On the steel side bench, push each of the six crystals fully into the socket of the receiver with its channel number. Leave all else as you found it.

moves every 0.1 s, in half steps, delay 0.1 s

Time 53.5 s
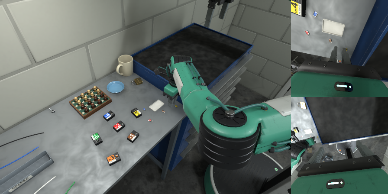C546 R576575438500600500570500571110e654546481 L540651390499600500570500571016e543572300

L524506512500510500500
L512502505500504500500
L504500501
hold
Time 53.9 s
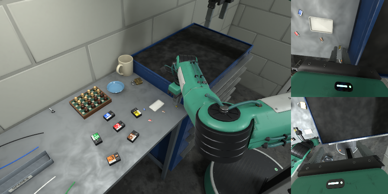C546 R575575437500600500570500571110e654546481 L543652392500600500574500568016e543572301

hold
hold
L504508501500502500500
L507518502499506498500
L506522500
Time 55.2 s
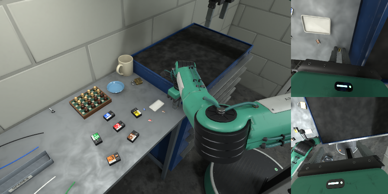C546 R576575437500600500570500571110e654546481 L544659391501600500575499566016e543575302

L502502501501500502497
L502502501501500502496
hold
L502502499500500500497
hold
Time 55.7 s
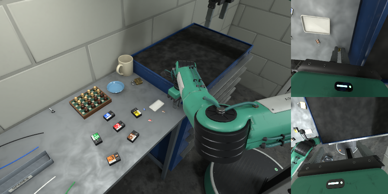C546 R576575437500600500570500571110e654546481 L544659391501600500575499566010e543575302

hold
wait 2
L501488498500486500496
L501476496500468500508
L503474495501448502500
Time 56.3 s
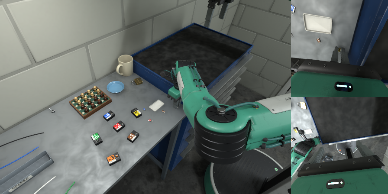C546 R575575437500600500570500571110e654546481 L543657391501600500570499571010e543575302

L505482495501432502500e500494500
L503492495500424500500e499494498
L499500496500424500500
L499508496500432500500
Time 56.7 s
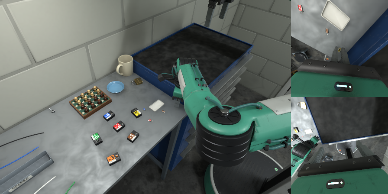C546 R576575437500600500570500571110e654546481 L543655390500600500520500598010e543574300

L499510496501446502500
L501510498501466502500
L502508499500482500500
L502506499
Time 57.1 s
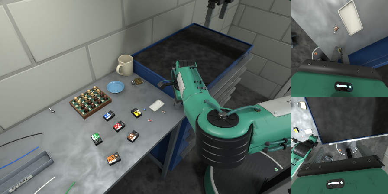C546 R576575437500600500570500571110e654546481 L543657389500600500491500600010e544576300

L502506499
hold
hold
hold
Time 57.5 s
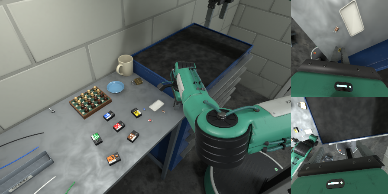C546 R575575437500600500570500571110e654546481 L543658389500600499490501600010e544576300

L504496501501500502510
L504494501500500500506
L502488499501500487500
L502484499503500472500
L501486498503500456500
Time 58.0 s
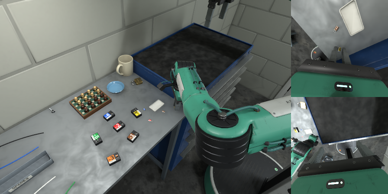C546 R576575437500600500570500571110e654546481 L543657389506600500490500600016e544576299

L501488498506500443500
L501488502508500436500
L501492502506500434500
L501494502506500434500e495532545
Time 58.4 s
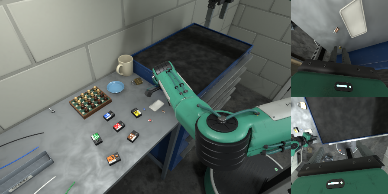C546 R575575437500600500570500571110e654546481 L542655389547588505490500600016e544580302

L502494499506500436500
L502496499506500445500
L502498499505500455500
L504500499501500473500
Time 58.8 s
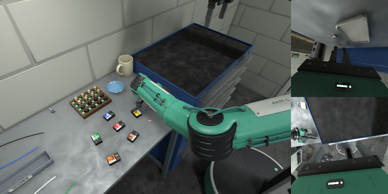C546 R575575437500600500570500571110e654546481 L542654389581559508490499600016e543588311

L506500500501500487500
L506500500501500496500
L504498499499500498500
hold
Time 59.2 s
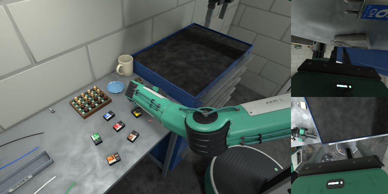C546 R576575437500600500570500571110e654546481 L542655389586550509490499599016e544590313

hold
hold
L507504502500498500500
L511508503500496500500
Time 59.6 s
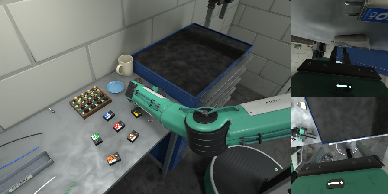C546 R576575437500600500570500571110e655546481 L542655389586550509490500599016e544590313

L509508502500496500500
L504506499
hold
hold
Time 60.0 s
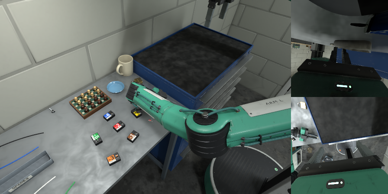C546 R576575437500600500570500571110e654546481 L543656390586550511488500599016e544591313

hold
L504502499500500500497
hold
L504502501501500502497
hold
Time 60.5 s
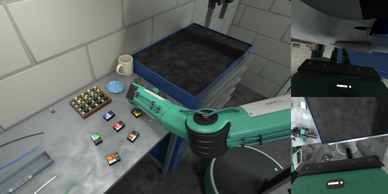C546 R576575437500600500570500572110e654546481 L543656389587549511488500599012e544591313

hold
L502502501
hold
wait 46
L503502503501500502497
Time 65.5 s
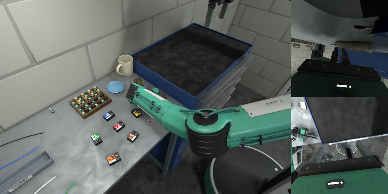C546 R576575437500600500570500571110e654546481 L543656389586549511488500599011e544591313

hold
hold
hold
hold
L493490498499496513496
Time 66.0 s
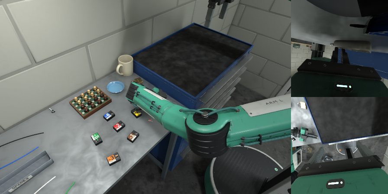C546 R576575437500600500570500571110e654546481 L543656390586549510488500599010e544591313

L478478495496490526508
L459470492493484543500
L444470490488482559500
L435472490486480566500e500440459
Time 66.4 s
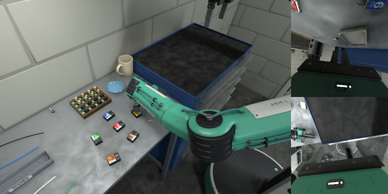C546 R575575437500600500570500571110e654546481 L538653389575565514481501598010e544585306

L433478490484478566500
L432482491480478565500
L432484491477478564500
L432486491475478562500
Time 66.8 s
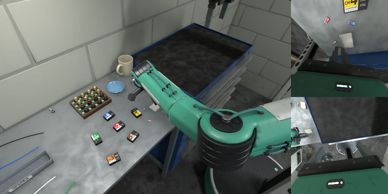C546 R576575437500600500570500571110e655546481 L523649387533594512466500594010e544574298

L432488491472478561500
L432490491468480560500e489482544
L431494489466480558500e486484559
L440496491470482551500
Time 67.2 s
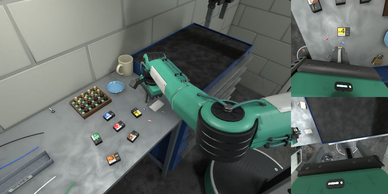C546 R576575437500600500570500571110e654546481 L505647384483598489450501586010e542568305

L452498492476484541500
L471502493482490525500
L488504495489496513500
L498502499495498505500
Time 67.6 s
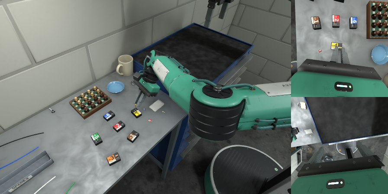C546 R575575438500600500570500571110e654546481 L496647383462588473442500581010e541569312

hold
L504498499
hold
hold
hold
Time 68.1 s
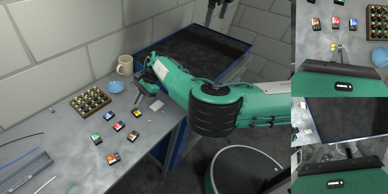C546 R576575437500600500570500571110e654546481 L495648382460587470441500581010e541569313

L502510501500498500500
L503520503499494498500
L505518503
L504508501
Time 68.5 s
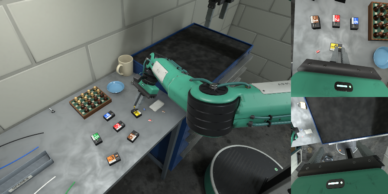C546 R575575437500600500570500571110e654546481 L495651383462587469439501579010e541571315

L504502499
hold
hold
hold
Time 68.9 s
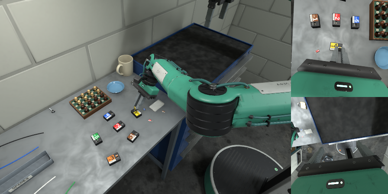C546 R575575437500600500570500571110e654546481 L495652383462587469439501579010e541571315

L502498499
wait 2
L502500499500508500492
L502502499500516500500
L501504498
L502504499
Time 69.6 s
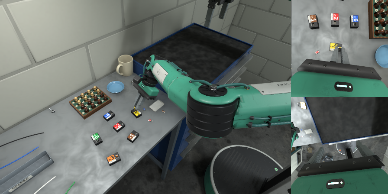C546 R576575437500600500570500571110e654546481 L495653383460587472444501583009e541571313

L502504501500498500500
L504504501500494500500
L504504501502490499500
L504504501502486499500e499502519
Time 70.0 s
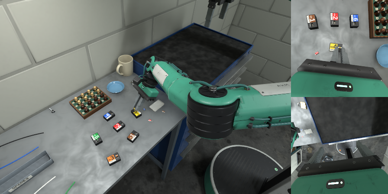C546 R576575437500600500570500571110e654546481 L495654383461587471442501581009e541572315

L502504499500484500500
L502504499500486500500
hold
hold
